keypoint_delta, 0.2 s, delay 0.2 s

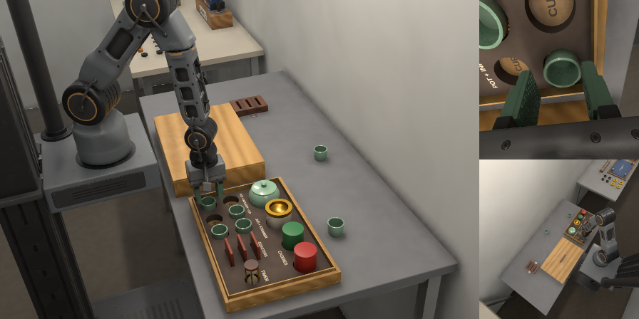R -143 856 1153, 0 100 0, -96 0 -29, 47. Base. Camera 1725, -4 55 84, 100 7 0

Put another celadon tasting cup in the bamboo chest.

R571455475501501517501501484
